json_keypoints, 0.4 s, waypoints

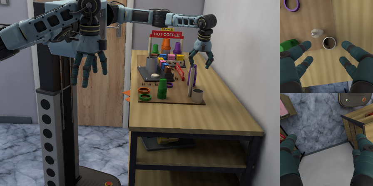R 319 -412 308, 0 0 -100, 0 100 0, 112, tips 19 -66 131, 19 66 131, -19 66 131, -19 -66 131. L 571 255 210, -5 20 -98, 98 18 -2, 58, tips 19 37 131, 19 -37 131, -19 -37 131, -19 37 131. Base. Camera 750 -1176 619, -30 87 -39, 94 35 6
{"right": {"points": [319.1, -412.3, 427.8, 318.8, -478.1, 307.8, 319.2, -346.4, 307.8], "thumb": [18.6, -65.9, 131.1], "index": [18.6, 65.8, 131.2], "middle": [-18.6, 65.8, 131.2], "ring": [-18.6, -65.8, 131.2]}, "left": {"points": [577.6, 230.7, 327.5, 609.6, 261.5, 209.4, 533.0, 247.7, 210.7], "thumb": [19.1, 37.1, 131.1], "index": [18.6, -36.9, 130.9], "middle": [-18.6, -36.9, 131.1], "ring": [-18.6, 36.7, 130.7]}, "base": [0.0, 0.0, 0.000]}

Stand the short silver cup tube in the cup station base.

{"right": {"points": [318.8, -411.6, 428.2, 318.5, -477.4, 308.2, 318.8, -345.7, 308.3], "thumb": [18.6, -65.8, 131.2], "index": [18.6, 65.7, 131.2], "middle": [-18.6, 65.7, 131.2], "ring": [-18.6, -65.7, 131.2]}, "left": {"points": [587.9, 222.8, 167.6, 621.5, 254.5, 50.1, 544.2, 239.8, 50.3], "index": [18.6, -37.8, 130.9], "middle": [-18.6, -37.2, 131.0], "ring": [-18.6, 36.4, 130.7]}}
